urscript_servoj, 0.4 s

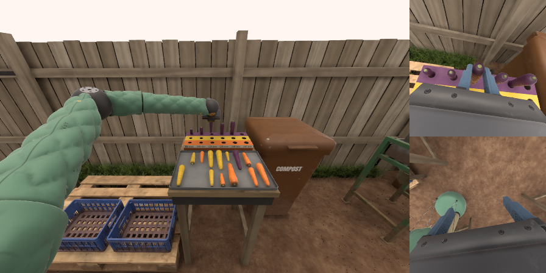R joints 34 126 -26 124 122 -85 14, 426 -606 294, 0 0 -100, 0 -100 0, 110. L joints 106 33 -109 89 -127 61 -102, 1026 162 168, 77 11 -63, 14 -99 0, 25. Torso joints 512. Base. Head 12 27. Camera 149 16 500, 87 19 -46, 21 -98 0
servoj([0.6017, 2.2006, -0.4542, 2.1587, 2.1236, -1.4770, 0.2366]) # right
rq_move(0) # right
servoj([1.8535, 0.5773, -1.9082, 1.5473, -2.2134, 1.0624, -1.7717]) # left
rq_move(197) # left
set_torso([0.512])
set_base([0.000, 0.000, 0.0000])
set_head([0.2126, 0.4732])

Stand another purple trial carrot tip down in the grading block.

servoj([1.8394, 0.5753, -1.9174, 1.5677, -2.3716, 1.0486, -1.6709]) # left
rq_move(208) # left
set_base([0.000, 0.000, -0.0002])
